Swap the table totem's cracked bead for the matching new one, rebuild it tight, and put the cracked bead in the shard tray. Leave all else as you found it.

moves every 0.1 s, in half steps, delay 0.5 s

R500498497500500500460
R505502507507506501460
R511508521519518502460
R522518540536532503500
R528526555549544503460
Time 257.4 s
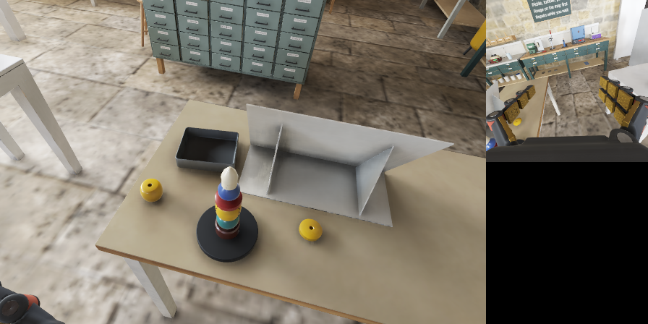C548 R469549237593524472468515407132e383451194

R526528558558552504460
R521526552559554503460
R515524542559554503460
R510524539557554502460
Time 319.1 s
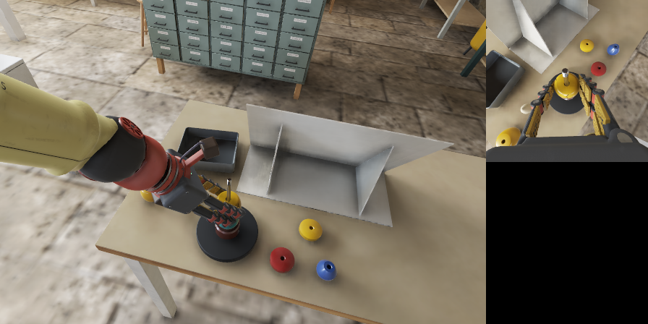C548 R497614323552582526545500411054e418482244

R495422496
R490432497
R474460497
R450490499500496500500
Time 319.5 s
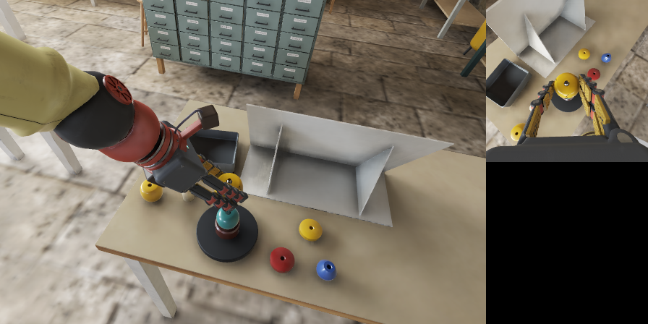C548 R497599323552582526545500411054e415472239

R432526500500492500500
R424552499500490500500
R430572499500490500500
R437584499500492500500
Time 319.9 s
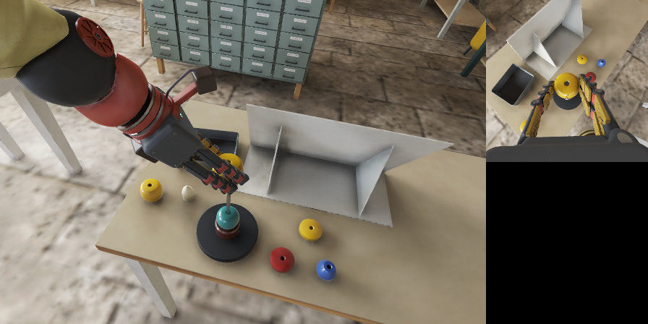C548 R495586322552582526545500411054e412465235

R446590498500492500500
R450592499503492500500
R453594499502492501500
R454594497502492501500
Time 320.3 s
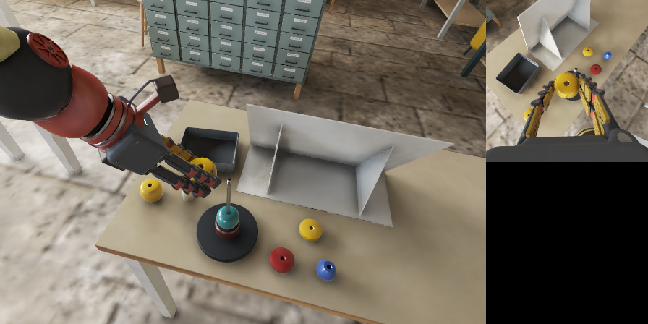C548 R481596323550582529550500413054e407468235

R461592498500492500500
R464590497501492498500
R474580497
R484562498
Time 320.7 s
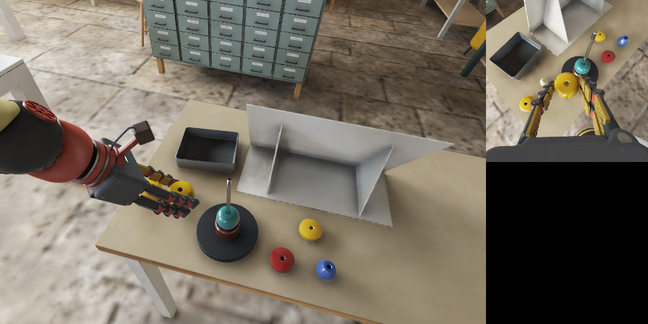C548 R472613323549582531554500416054e406477237

R494540498502498501500
R498524499e506524512
R500512497e504512511
Re503506510
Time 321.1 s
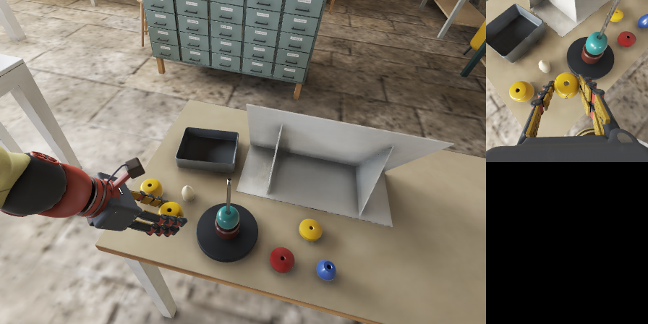C548 R464635323547582533558499419054e404496240

hold
hold
R497500498500500500515
hold
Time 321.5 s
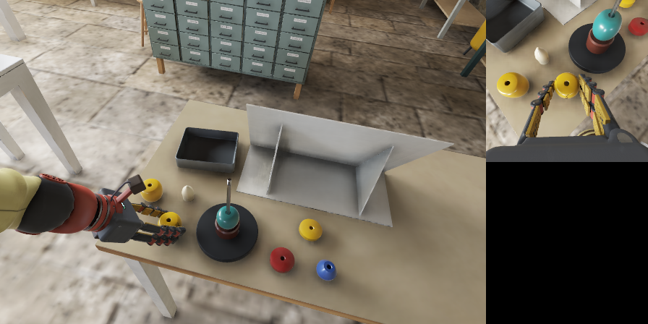C548 R463642323547582534559500419054e404502241

hold
hold
hold
hold
hold
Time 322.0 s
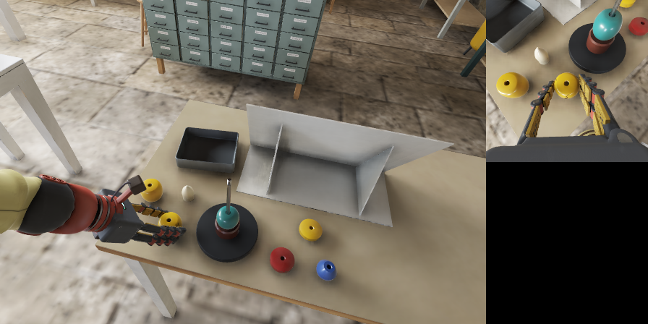C548 R463642323547581534559500419054e404502241

hold
R498486496
R497468495
R492448494
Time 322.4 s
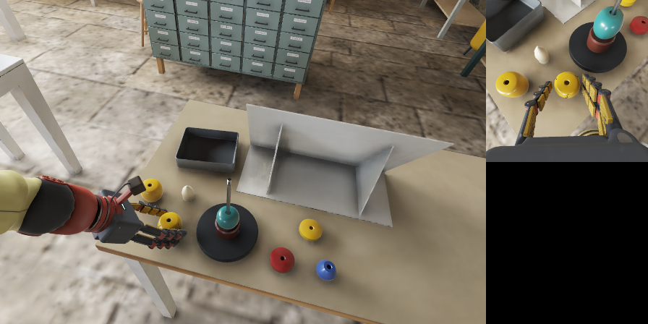C548 R463642323547582534559500419069e404502241

R489436491
R478436506500498500507
R463446532500492500500
R447460558500486500500
R436470575500486500500
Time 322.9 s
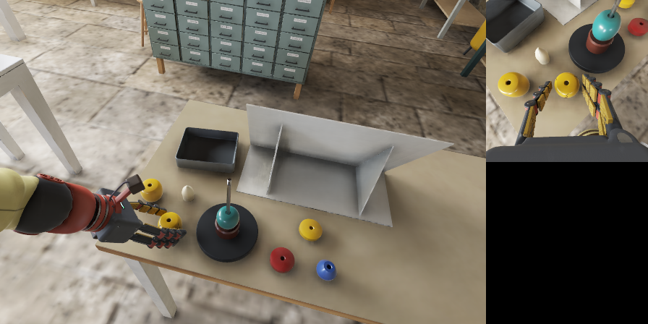C548 R463639323547582534559500419069e403497239

R437478578500486500500
R445490571501484498500
R462506552501486498500
R483520528
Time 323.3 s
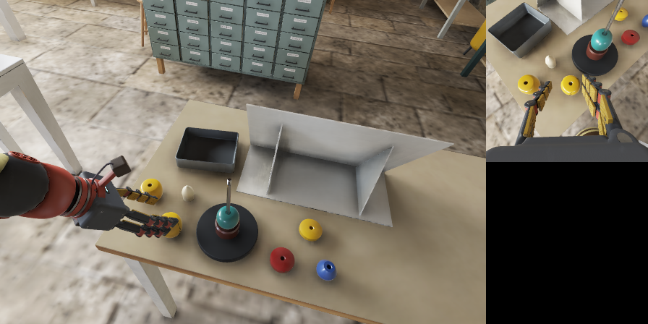C548 R459628325546581536561500421069e401490238

R498522509
hold
R501500498
hold
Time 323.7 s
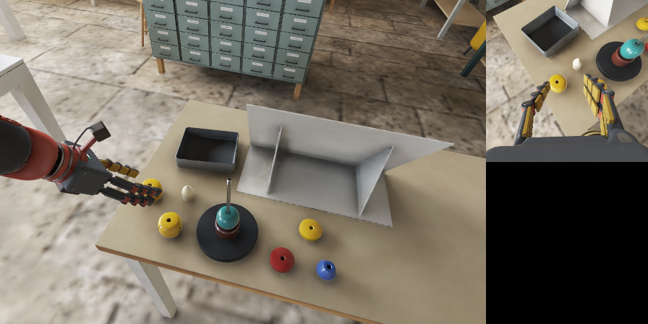C548 R446624341543581540569500427076e398488246

hold
hold
hold
R501498498
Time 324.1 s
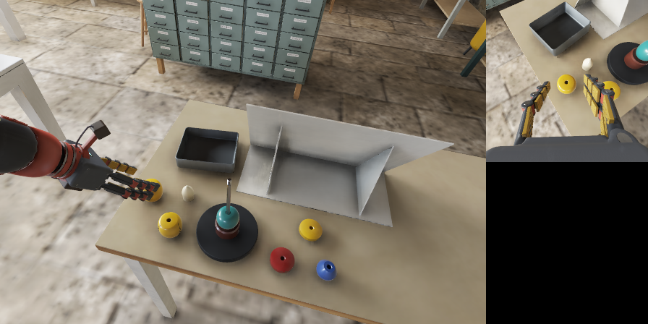C548 R445628345542581541571499430076e397492249

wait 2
R500496497
hold
R500500497
R503514502
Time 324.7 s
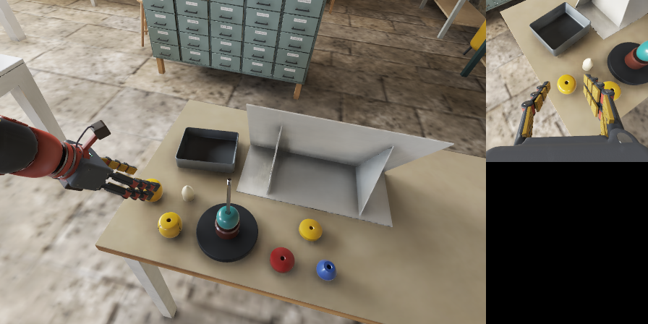C548 R445629345542581542571500430076e398492249

R506530505
R509546507
R510552510500500500493
R508544509
R505530504
R501512498
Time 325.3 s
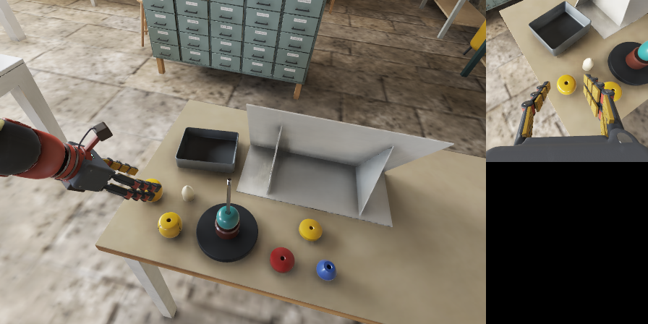C548 R445632346542581542571500430076e398495251

hold
hold
hold
hold
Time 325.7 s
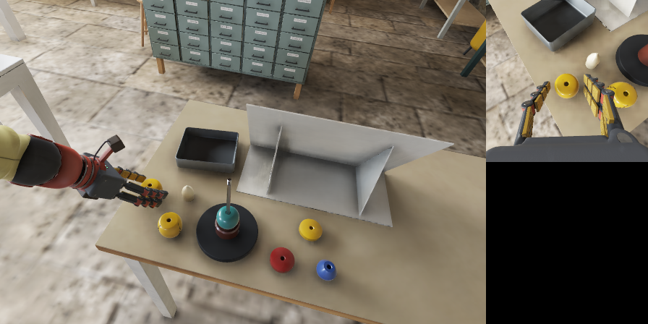C548 R447642348541581541571499430076e400503255

hold
hold
R500496497502500501476
hold
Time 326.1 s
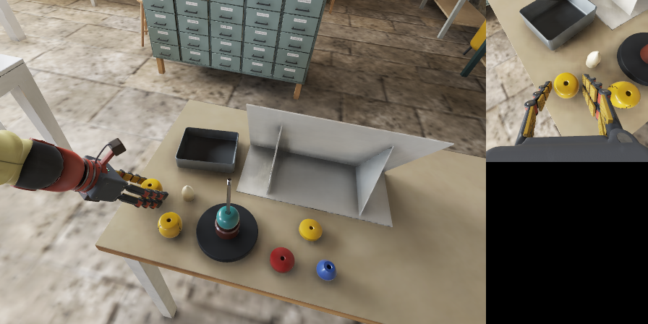C548 R447642347542581541571500430069e400504254

R501496498500500500500
hold
R498498499
hold
hold
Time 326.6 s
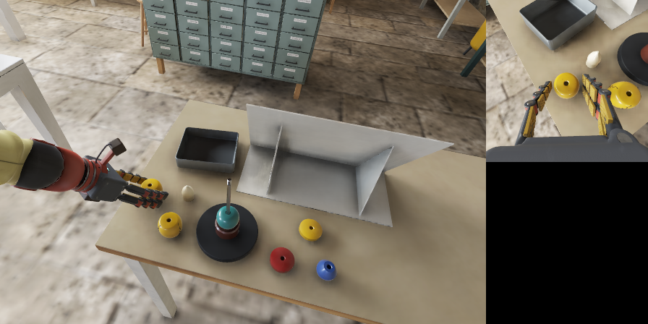C548 R447642347541581542571500430069e400504254

hold
R500494497
R500478497
R502456497
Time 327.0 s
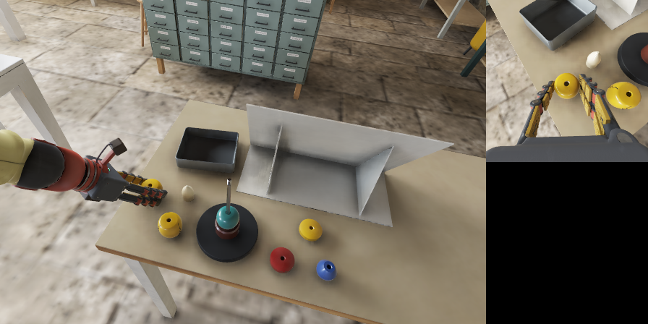C548 R447642348541581542571500430055e400504254

R516428490500504500500
R532412479500508500500
R551404474500510500500
R560410468500512500500
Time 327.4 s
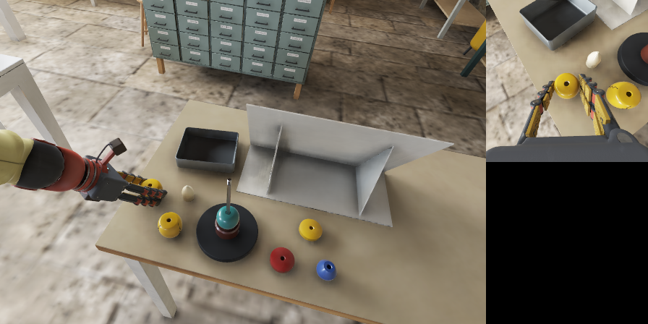C548 R447642347541581541571500430054e400503254

R567414466500514500500
R568416465498514499500
R570414466498512499500
R570416463498512499500
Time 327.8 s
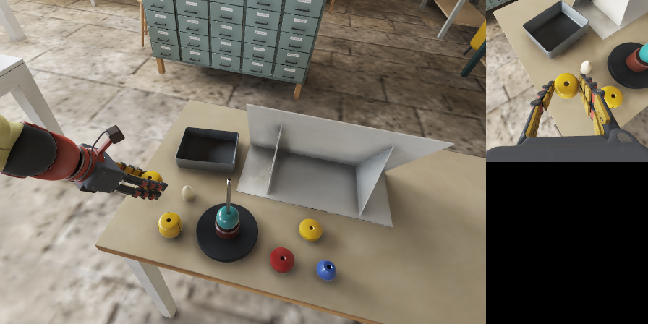C548 R452628345542581541569500428054e401490250

R572418463498514499500
R572420463500514500500
R576424461500514500500
R579432458498516499500
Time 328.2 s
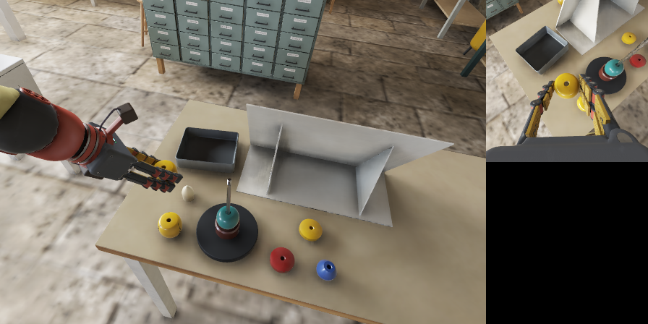C548 R465610339546581537562500422054e405476244

R578448459498516499500
R571462464500514500500
R550488475501510498500
R525506487500508497500
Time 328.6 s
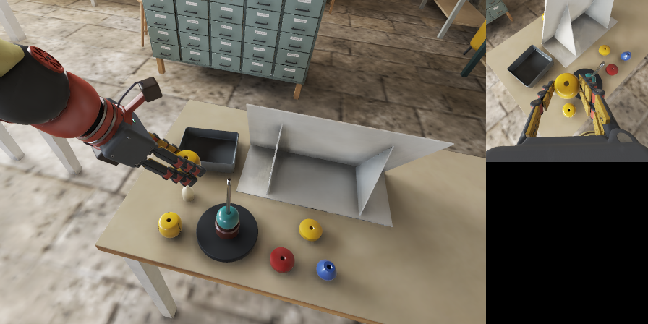C548 R480594331548581533555501417054e409466239

R505512494
hold
hold
R498494496
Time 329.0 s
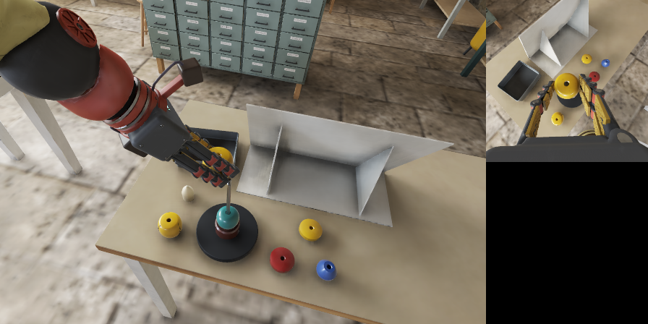C548 R496586324551581528547501412054e413463236

hold
hold
R498498499
R497502500
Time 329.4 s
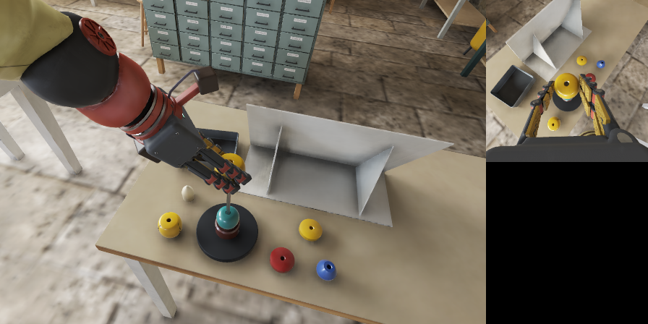C548 R498588323553581526544500410054e414464237

R497506500
R498506499
R498506499
R497506498
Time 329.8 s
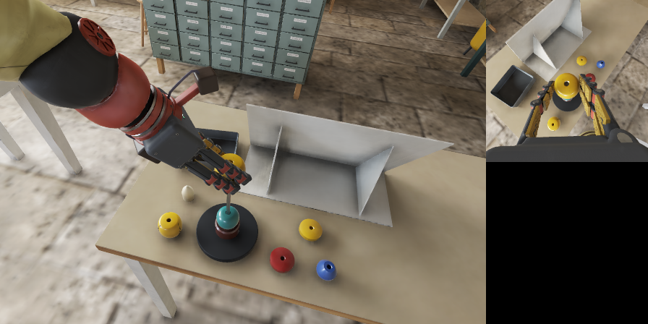C548 R498588322553581526544500410054e414464237

R498506496
hold
hold
hold
